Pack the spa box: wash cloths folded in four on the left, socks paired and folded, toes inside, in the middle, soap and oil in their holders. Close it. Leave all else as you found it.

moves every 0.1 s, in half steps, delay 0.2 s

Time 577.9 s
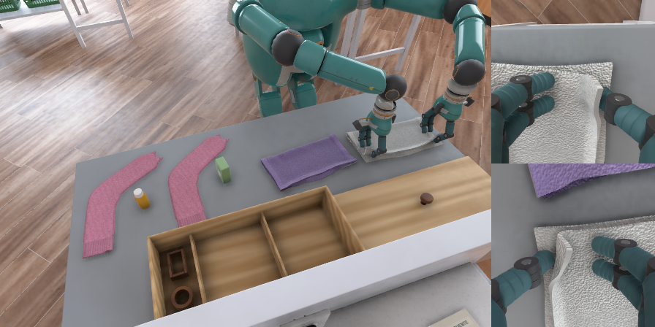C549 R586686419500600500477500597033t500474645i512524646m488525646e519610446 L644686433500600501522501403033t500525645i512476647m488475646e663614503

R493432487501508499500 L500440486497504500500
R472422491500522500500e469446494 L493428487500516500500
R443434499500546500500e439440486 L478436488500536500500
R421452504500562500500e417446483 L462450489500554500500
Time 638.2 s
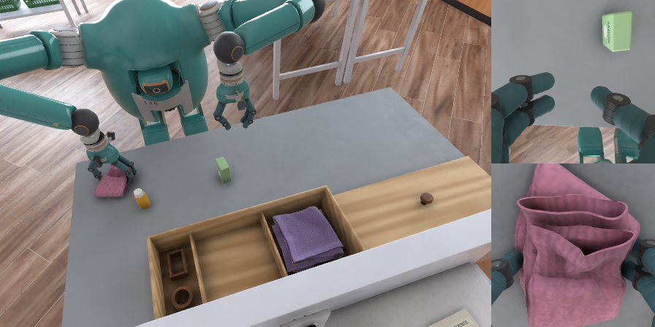C549 R380689402499600500600501496077t500448646i512544647m488543647e318589400 L481650416500600500404500471032t500525646i512475647m488476646e534591469

Rt500509500i500488500m500488500
Rt500509500i500494500m500495500
Rt500511500i500494500m500495500
Rt500512500i500495500
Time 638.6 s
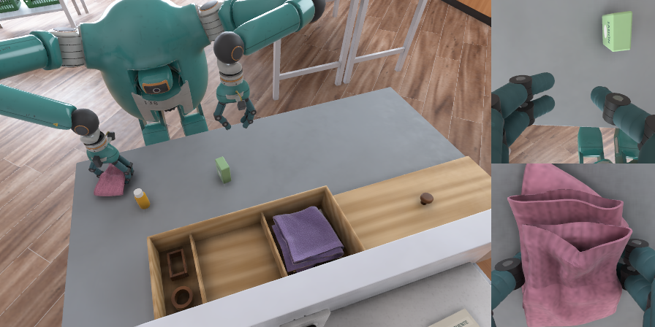C549 R380689402499600500600501496054t500459646i512531647m488529647e318589400 L481650416500600500404500471032t500525646i512475647m488476646e534591469

Rt500504499i500495499m500495499
Rt500513497i500487497m500486497
Rt500522493i500479494m500479494
Rt500523492i500480494m500480494
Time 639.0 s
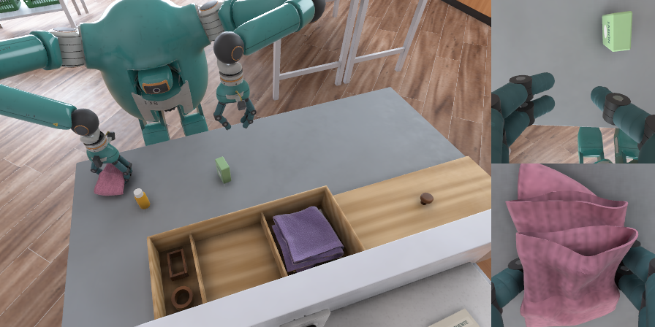C549 R380689402499600500600501496040t500468645i512526647m488525647e318589400 L481650416500600500404500471032t500525646i512475647m488476646e534591469

Rt500514496i500487497m500487497
R500496500t500503500i500495500m500495500
R500478500t500499502i500499501m500498501
R500456500t500498502i500500501m500499501
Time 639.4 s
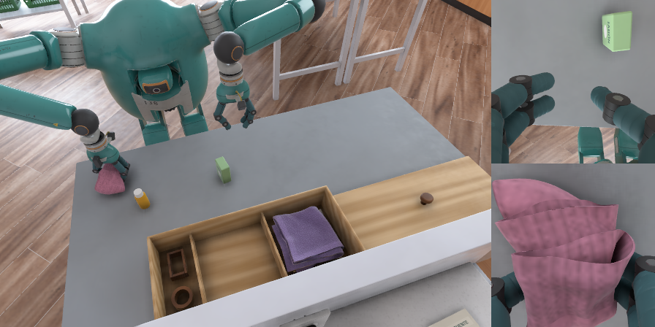C549 R380689402499600500600501496007t500486641i512510643m488509643e318589400 L481650416500600500404500471032t500525646i512475647m488476646e534591469

R500428500t500498502i500501501m500500501
R499404501t500498502m500500501e472456535
R499390501t500498501i500501501e472452541
R501386499e475458538
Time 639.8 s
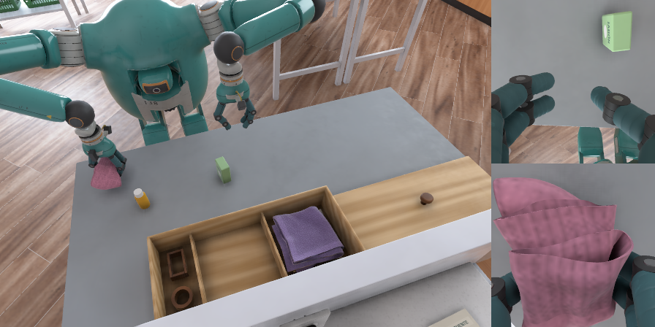C549 R380677401500600500600500496012t500482644i512511645m488510645e313582405 L481650416500600500404500471032t500525646i512475647m488476646e534591469

R516390485500498500500t500499500i500500501e495464524
R533402468500494500500m500500501e520466506
R556440449501488501500t500499500e554474481
R576474429501484501500i500500501
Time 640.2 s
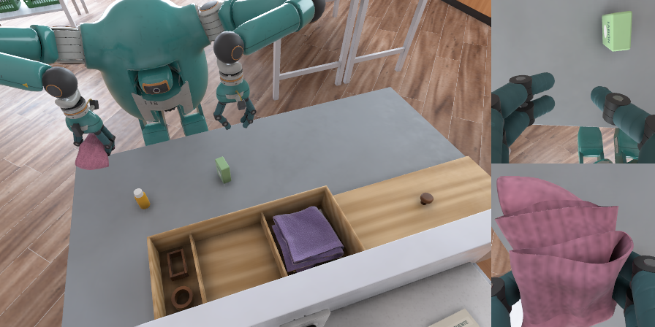C549 R382653399500600500600500497015t500479645i512512646m488510646e312574411 L480650417500600499404500471032t500525646i512475647m488476646e534591469

R585498421500482500500
R586506420499482499500
R586508420499482499500i500500499e593514463
R586508420499482499500e600518468
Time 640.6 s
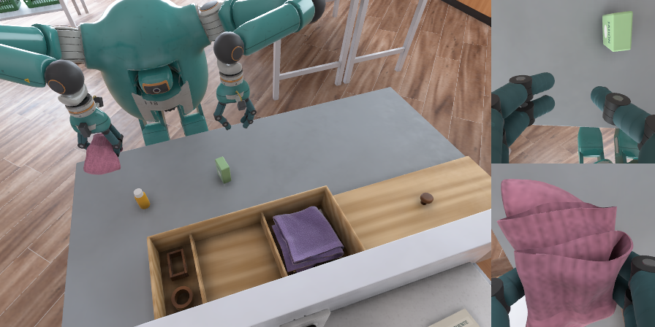C549 R398647384500600501600500509017t500478645i512513647m488511647e330574402 L481650416500600500404500471032t500525646i512475647m488476646e534591469

R585510418499482499500e601526472
R585510418499482499500
R581510422497482500500
R573508429497484500500
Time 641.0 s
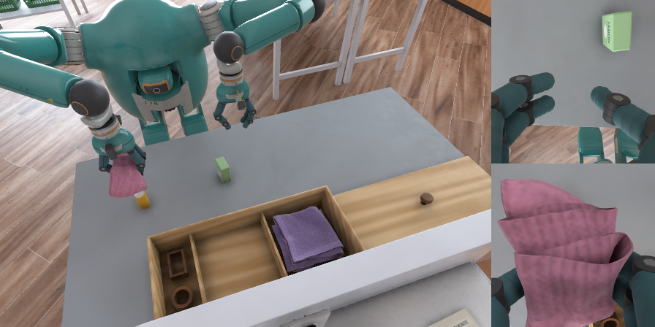C549 R417649367500600501597500523017t500478645i512513646m488511647e353579396 L481650416500600500404500471032t500525646i512475647m488476646e534591469

R556506446497488500500
R537504464499492499500
R519502479
hold
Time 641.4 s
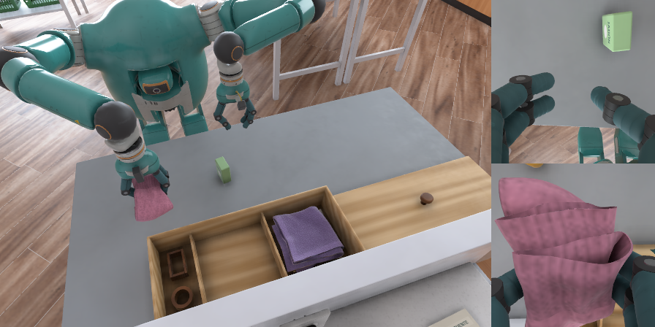C549 R432650353500600501594500533017t500478645i512513646m488511647e371588395 L481650416500600500404500471032t500525646i512475647m488476646e534591469

R499500499497500500500
hold
hold
hold
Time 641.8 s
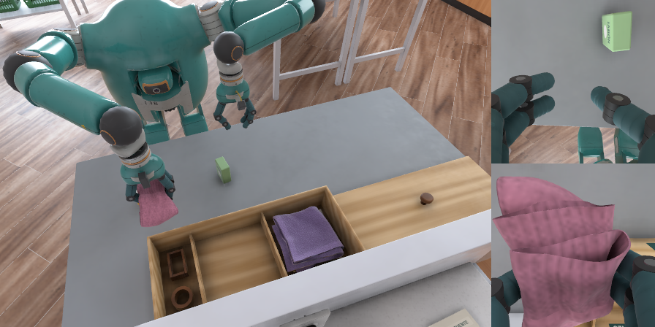C549 R433651352500600500594500534017t500478645i512513646m488511647e371588395 L480650416500600500404500471032t500525646i512475647m488476646e534591469

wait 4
B501501500
B502503500
B503504499
B504505499
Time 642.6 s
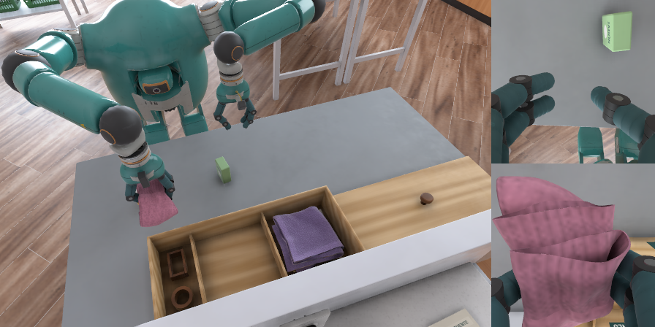C549 R433651351501600500594500534017t500478645i512513646m488511647e372588394 L481650416500600499404500471032t500525646i512475647m488476646e534591468

B505505499
B505506499
B506507499
B506508498
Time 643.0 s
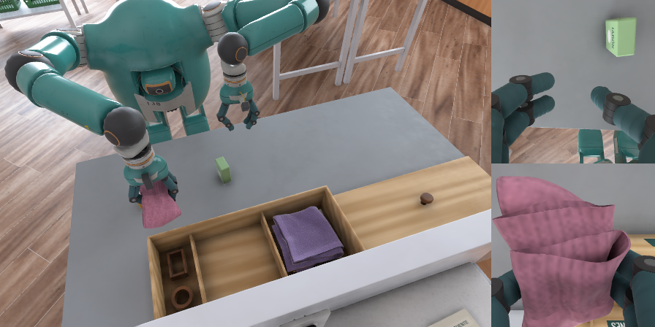C549 R436651350501600500594500534017t500478645i512513646m488511647e374588393 L484650415500600500404500471032t500525646i512475647m488476646e537591467

B507508498
B507508499
B506507499
B506507499
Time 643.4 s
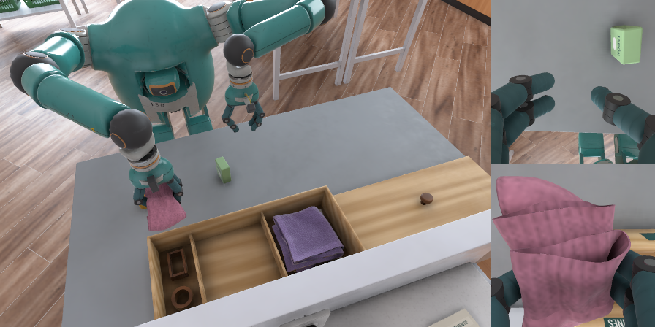C549 R439651348500600500594500533017t500478645i512513646m488511647e378588392 L487650413500600500404500472032t500525646i512475647m488476646e541591464

B506507499
B505506499
B504505499
B503504499
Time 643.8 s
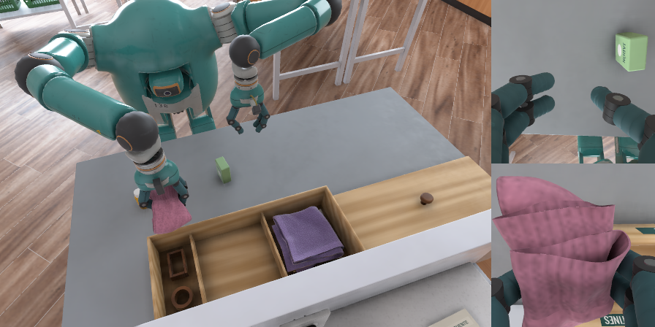C549 R442651347500600500594500533017t500478645i512513646m488511647e380588390 L490650411500600499404500472032t500525646i512475647m488476646e544591463

B503503499
B502502499
hold
B500501500
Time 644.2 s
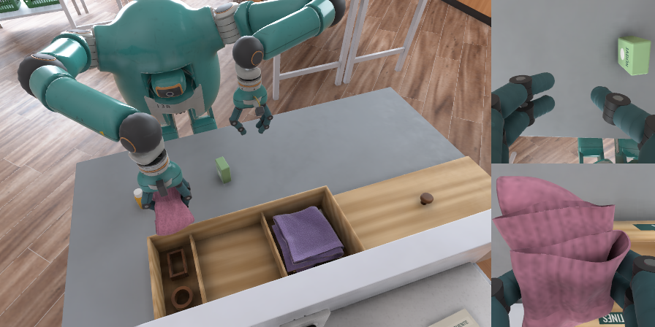C549 R443651346500600500595500533017t500478645i512513646m488511647e382588389 L492650410500600500404500472032t500525646i512475647m488476646e546591461

B501502500
B503503500
B504504499
B504505499
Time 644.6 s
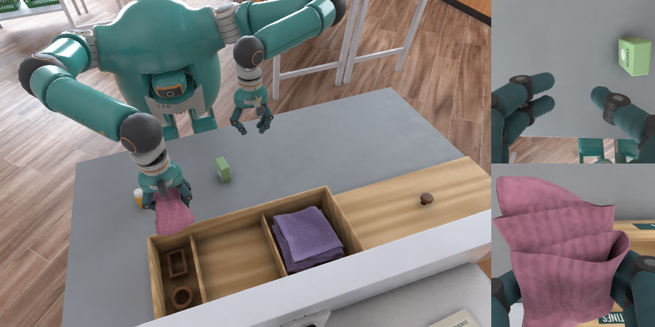C549 R444650346501600500595500533017t500478645i512513646m488511647e383588389 L493650410500600499404500472032t500525646i512475647m488476646e547591461

B505506499
B506507499
B506507499
B506508498
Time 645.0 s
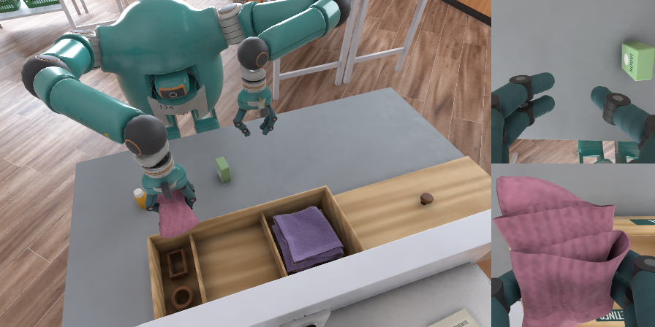C549 R447650344501600500595500532017t500478645i512513646m488511647e386588388 L495650408500600499404500473032t500525646i512475647m488476646e550591459

B507508498
B507508499
B506507499
B505507499
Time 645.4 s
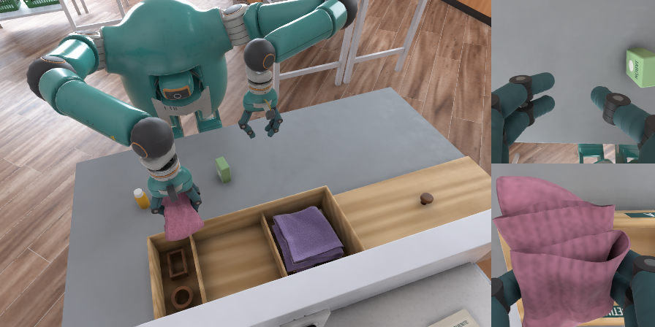C549 R450651342500600500595500532017t500478645i512513646m488511647e390588386 L499650406500600499404500473032t500525646i512475647m488476646e554591457

B505506499
B505506499
B504505499
B503504499
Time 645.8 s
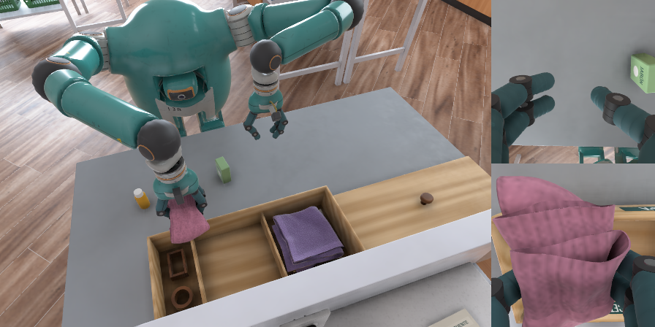C549 R453651341500600500595500531017t500478645i512513646m488511647e392588385 L502650404500600499404500473032t500525646i512475647m488476646e557591455

B502502499
hold
B501501500
hold
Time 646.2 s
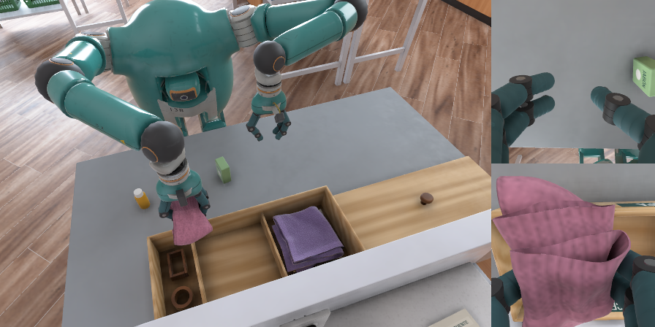C549 R454651340500600500595500531017t500478645i512513646m488511647e394588384 L503650403500600500404500474032t500525646i512475647m488476646e558591454

B502502500
B503504499
B504505499
B505506499
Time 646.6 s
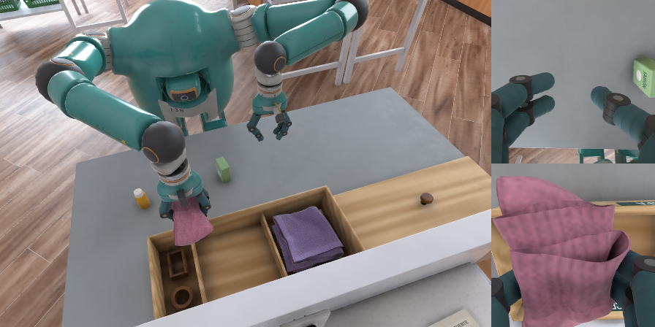C549 R455651339501600500595500531017t500478645i512513646m488511647e395588384 L504650403500600499404500474032t500525646i512475647m488476646e559591453

B506507499
B506507499
B506507499
B506508498
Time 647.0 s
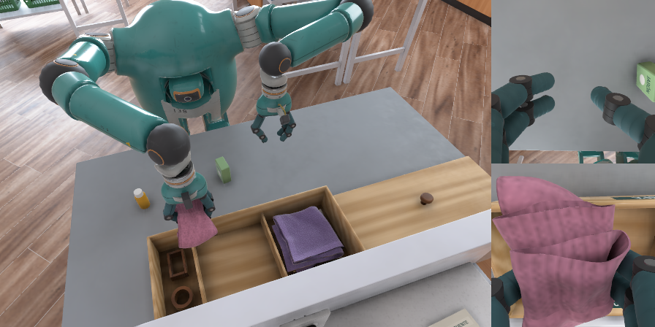C549 R458651338500600500595500531017t500478645i512513646m488511647e398588382 L508650401500600500403500474032t500525646i512475647m488476646e562591451

B507508498
B507508499
B506507499
B505506499
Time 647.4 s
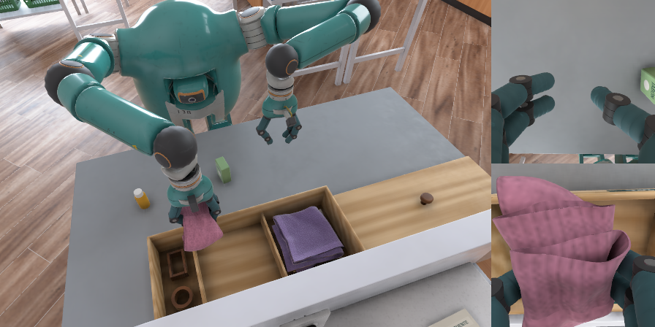C549 R461651336500600500595500530017t500478645i512513646m488511647e401588381 L511650398500600499403500474032t500525646i512475647m488476646e566591449

B505506499
B504505499
B503504499
B502503499
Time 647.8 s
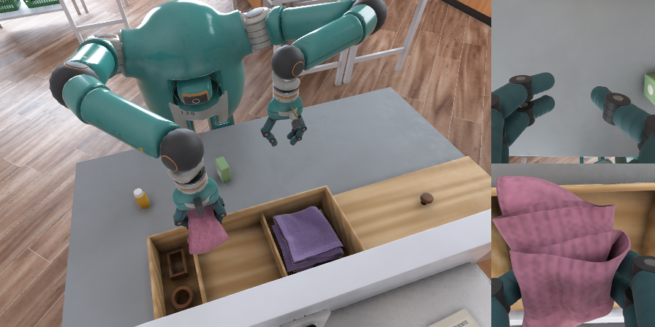C549 R464651334500600500595500530017t500478645i512513646m488511647e404588379 L514650397500600500403500475032t500525646i512475647m488476646e569591447

B502502500
hold
hold
B501502499
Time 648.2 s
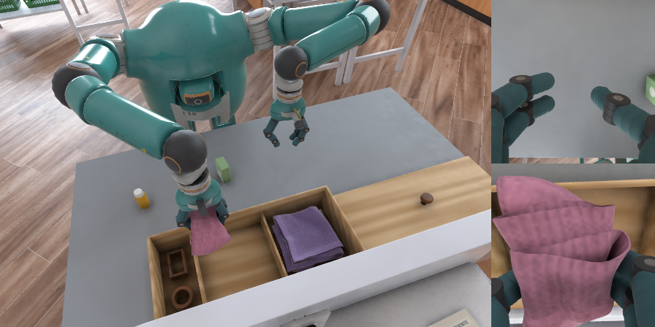C549 R465651334500600500595500530017t500478645i512513646m488511647e405588379 L515650396500600500403500475032t500525646i512475647m488476646e570591446

B503503499
B504505499
B505506499
B505506499
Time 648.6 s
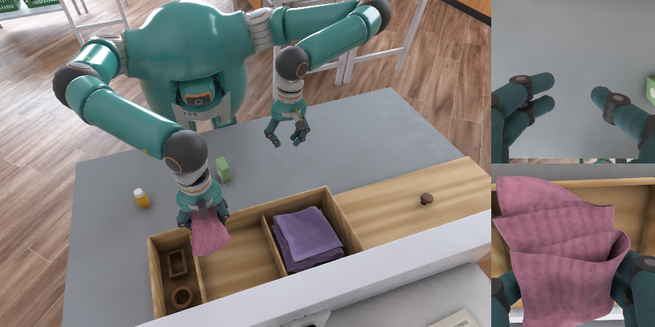C549 R466651333501600500595500530017t500478645i512513646m488511647e406588378 L516650395500600499403500475032t500525646i512475647m488476646e572591445

B506507499
B506507499
B506508498
B507508498
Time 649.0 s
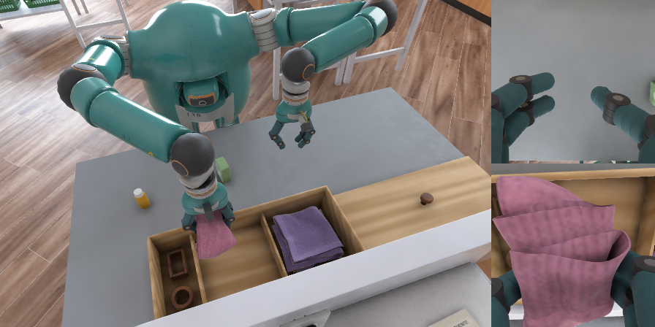C549 R469651331500600500596500530017t500478645i512513646m488511647e409588377 L519650394500600499403500475032t500525646i512475647m488476646e575591443

B507508499
B506507499
B505507499
B505506499
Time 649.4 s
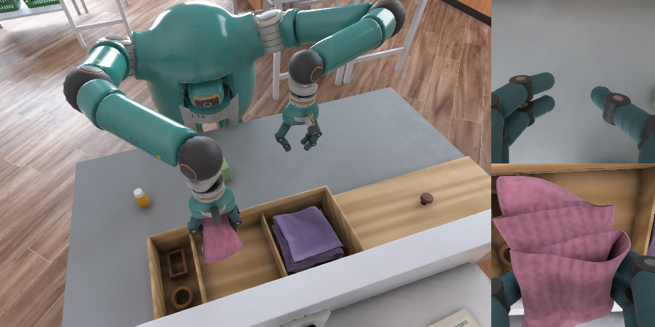C549 R472651329500600500596500529017t500478645i512513646m488511647e413588375 L523650391500600500403500476032t500525646i512475647m488476646e579591441

B505505499
B504504499
B503504499
hold
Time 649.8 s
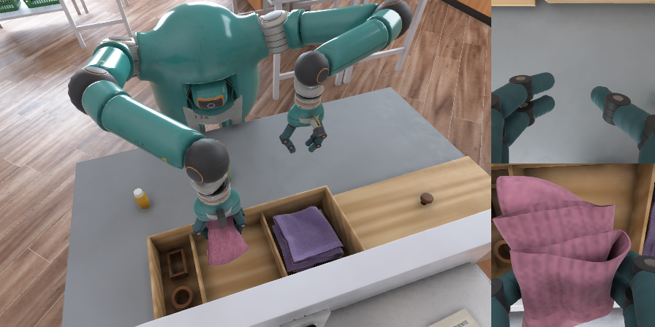C549 R474651328500600500596500529017t500478645i512513646m488511647e415588374 L525650390500600499403500476032t500525646i512475647m488476646e581591439

hold
B501501500
B503503499
B504505499
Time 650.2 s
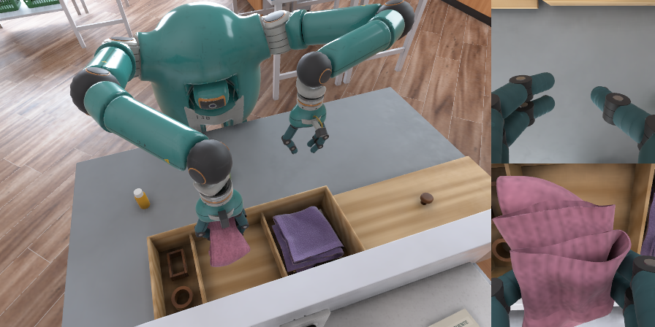C549 R475651327501600500596500529017t500478645i512513646m488511647e416588373 L526650389500600499403500476032t500525646i512475647m488476646e582591438

B505506499
B506507499
B505506499
B504505499
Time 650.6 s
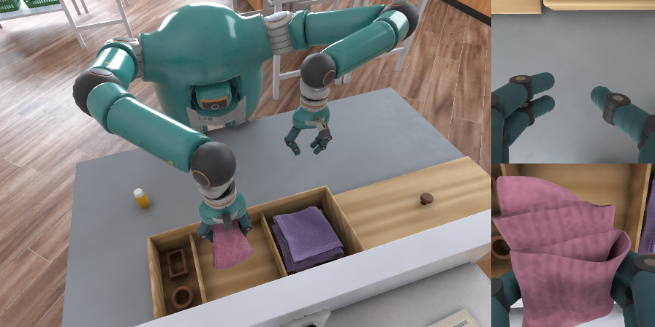C549 R477651326500600500596500528017t500478645i512513646m488511647e418588372 L529650388500600499403500476032t500525646i512475647m488476646e585591437

B503504499
hold
hold
hold
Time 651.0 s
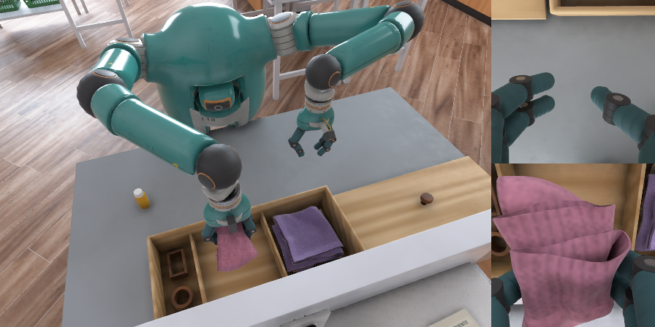C549 R479651325500600500596500528017t500478645i512513646m488511647e420588371 L531650386500600500403500477032t500525646i512475647m488476646e587591435

hold
hold
hold
R500520500 L520504495t500503500i500498500m500498500
R497544500 L544508488t500511500i500490500m500489500
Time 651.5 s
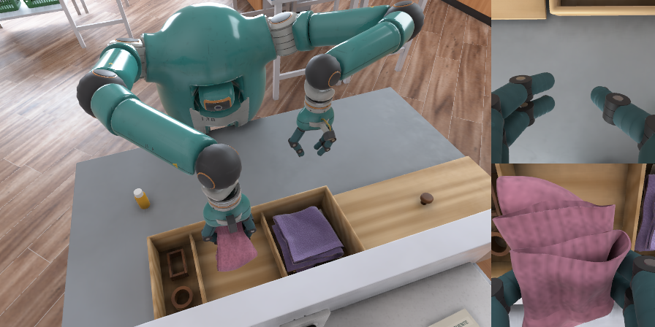C549 R479651325500600500596500528017t500478645i512513646m488511647e420588371 L530650386500600500403500477032t500525646i512475647m488476646e587591435

R497574500 L571514481500498500500i500490500
R499592499 L590516475m500492500
R500592500e504542490 L602520471500498500500
R500580500e510532493 L609520469
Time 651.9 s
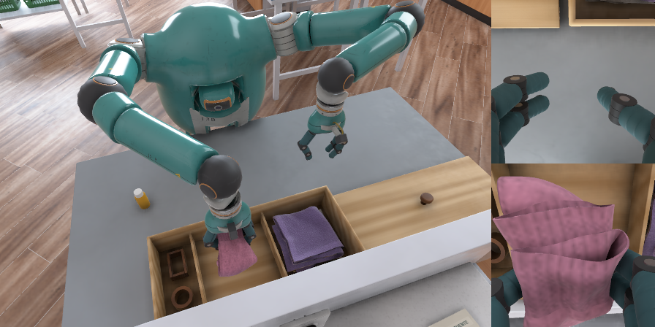C549 R478662325500600500596500528017t500478645i512513646m488511647e419595369 L542652384500600500403500476050t500534646i512467647m488467646e590593441

R500566500500500500500e507532496 L612520469500498500500
R500560500 L612522469
R500546497 L611520468499498499500
R499540499 L611522471499498499500
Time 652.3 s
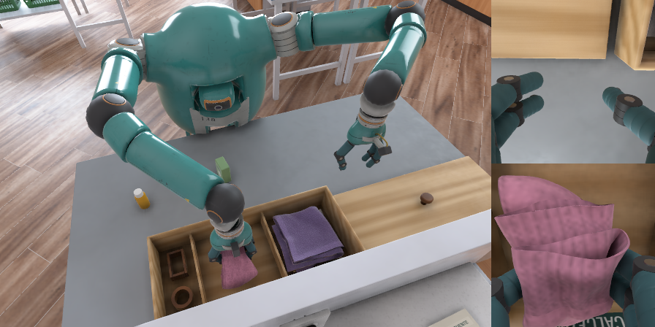C549 R478678325500600500596500528017t500478645i512513646m488511647e420601368 L563656378499600500403500475053t500536646i512466647m488465646e593595446

R500522500 L611520471499498499500
L609520469499498499500
L604520469e491510470
L595520472500498497500e486514466
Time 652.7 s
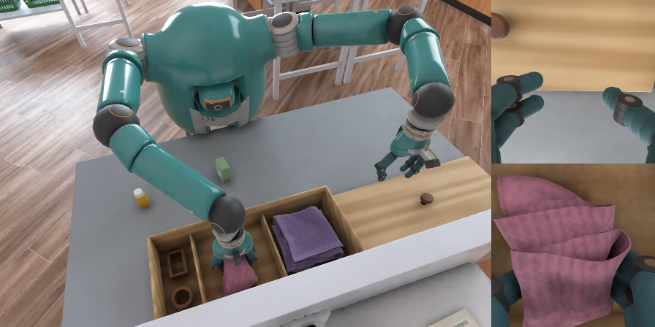C549 R478686325500600500596500528017t500478645i512513646m488511647e421606368 L590661371499600500404499473053t500536646i512465647m488465646e593600444

L573512477e488518467
L550508485e489510477
L524504493e495506489
Le499500496
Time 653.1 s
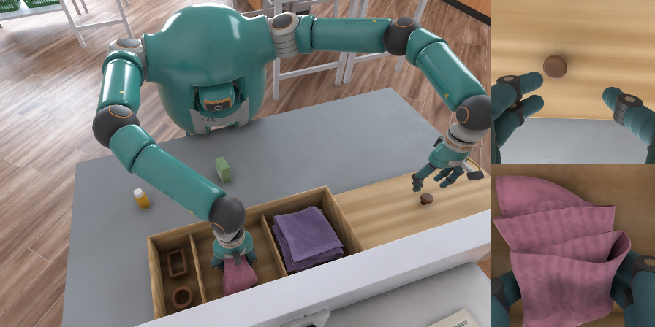C549 R478686325500600500596500528017t500478645i512513646m488511647e421606368 L609665366500600500404500472053t500536646i512465647m488465646e591603437

L500502500
hold
hold
hold
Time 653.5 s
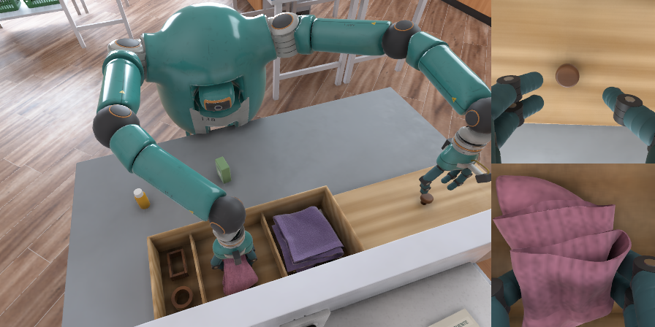C549 R478686325500600500596500528017t500478645i512513646m488511647e421606368 L611665365501600500404501472053t500536646i512465647m488465646e590603437

Rt500497501i500503501m500504500
Rt500483502i500520503m500521502
R501498499t500469501i500535502m500537501
R501494499t500467499i500539499m500541499
R500478500i500529498m500530498
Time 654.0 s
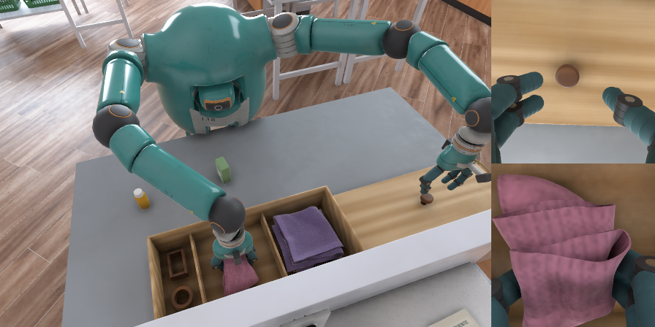C549 R478686325500600500596500528036t500469647i512523648m488521648e421606368 L611665365501600500404501472053t500536646i512465647m488465646e590603437

R500460500t500489499
R500434500e496460504
R500416503e498446507
R500404506
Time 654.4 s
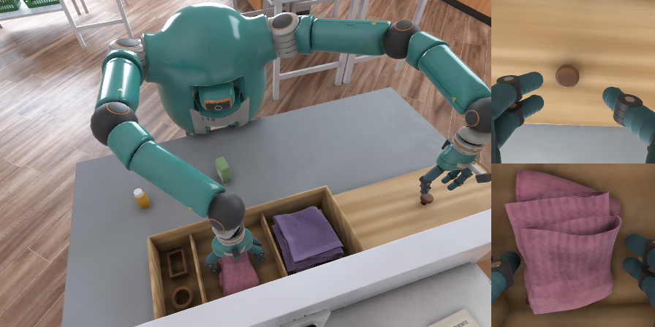C549 R478681325500600500596500528096t500442645i512556647m488556647e420604368 L611665365501600500404501472053t500536646i512465647m488465646e590603437

R495408518
R489426552500496500500
R483452589500494500500
R481470610500494500500e440442516
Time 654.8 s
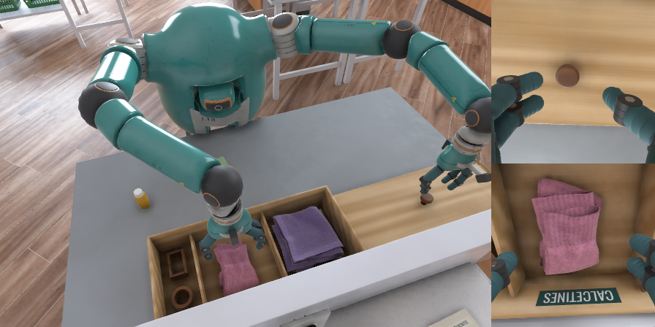C549 R478660328500600500596500529100t500441646i512558647m488558647e415589370 L611665365501600500404501472053t500536646i512465647m488465646e590603437

R480480617501494501500
R479492620501492501500
R481504618501492501500e460468516
R482510617501492499500e476472515
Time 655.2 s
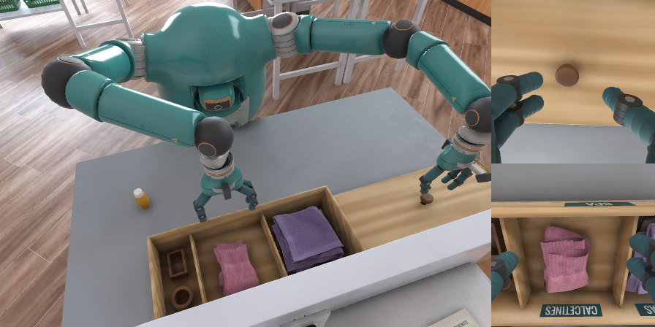C549 R474654352500600499594500533100t500441646i512558647m488558647e402579374 L611665365501600500404501472053t500536646i512465647m488465646e590603437

R482514617503492500500e484478512
R481516618501492501500e493482510
R482520617501492501500e506484509
R485526609501492499500e514488506
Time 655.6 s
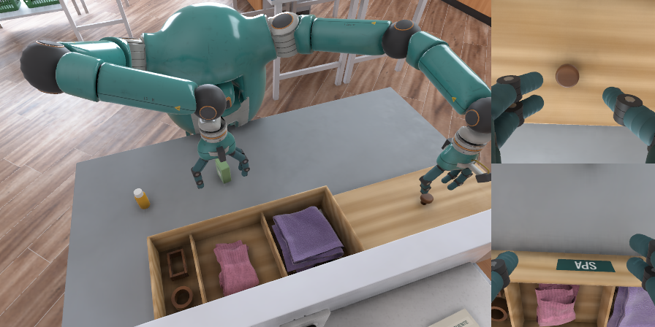C549 R470656377500600499592500539100t500441646i512558647m488558647e399573377 L611665365501600500404501472053t500536646i512465647m488465646e590603437

R487534593501494499500e524494502
R492540555503496500500e527506496
R498542518
R499528501
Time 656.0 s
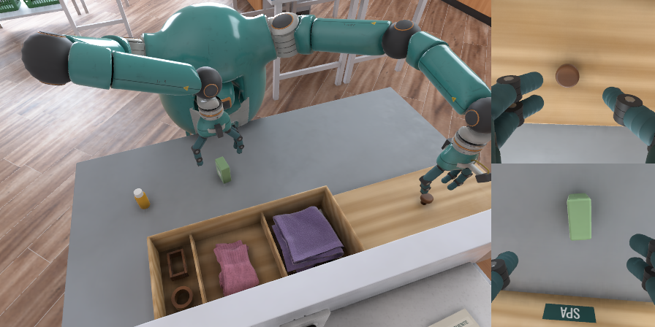C549 R466662399500600499590500544100t500441646i512558647m488558647e403571377 L611665365501600500404501472053t500536646i512465647m488465646e590603437

hold
R500500500
hold
hold
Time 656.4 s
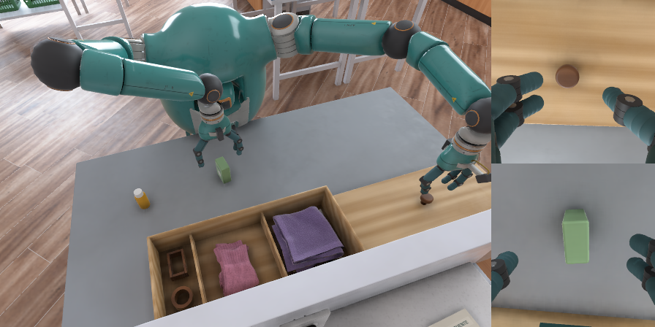C549 R466667400500600500590500544100t500441646i512558647m488558647e404573376 L611665365501600500404501472053t500536646i512465647m488465646e590603437

hold
hold
R501500499
hold
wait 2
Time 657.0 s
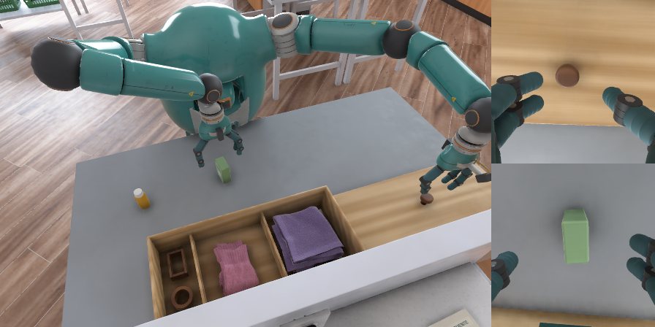C549 R466667400500600500590500544100t500441646i512558647m488558647e404574376 L611665365501600500404501472053t500536646i512465647m488465646e590603437

R501520501500498500500t500510500i500493500m500492500
R504540504500496500500t500514500i500489500m500489500
R503546503t500512500i500489500m500489500
R503540500i500489500m500489500
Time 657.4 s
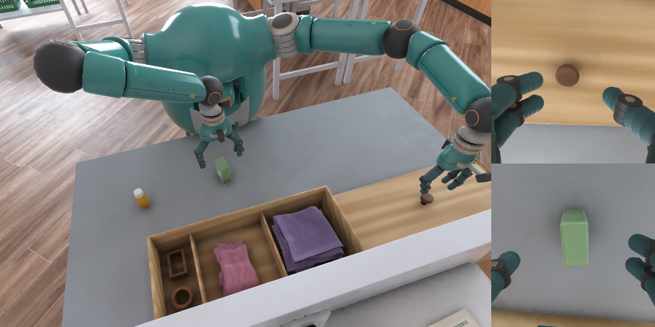C549 R467671400500600500589500545087t500448646i512552647m488552647e407576375 L611665365501600500404501472053t500536646i512465647m488465646e590603437

R500524500t500503500i500489500m500489500
Rt500503500i500496500m500495500
Rt500506500i500495500m500495500
Rt500503500i500500499m500500499
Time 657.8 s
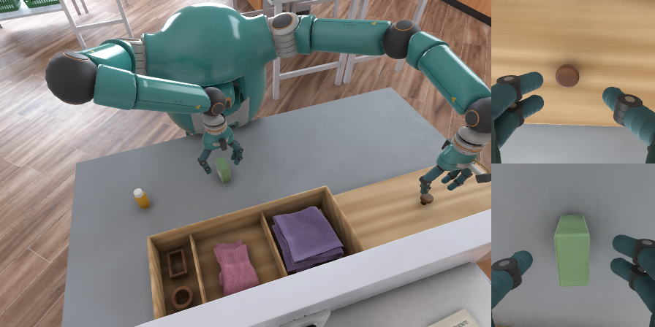C549 R467677400500600500589500546068t500455646i512541647m488540647e409580373 L611665365501600500404501472053t500536646i512465647m488465646e590603437

Rt500504499i500492499m500492499
Rt500503500i500497500m500498500
Rt500508499i500494500m500494500
Rt500512498i500493499m500493499
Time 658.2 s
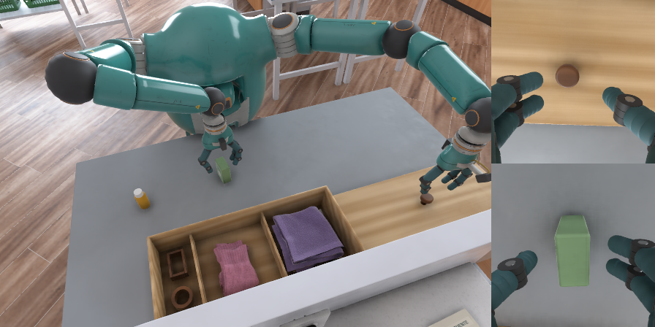C549 R467676400500600500589500546059t500460645i512536646m488536646e409579373 L611665365501600500404501472053t500536646i512465647m488465646e590603437

Rt500505500i500495500m500495500
Rt500504500i500495500m500496500
Rt500503501i500496501m500496501
Ri500496501
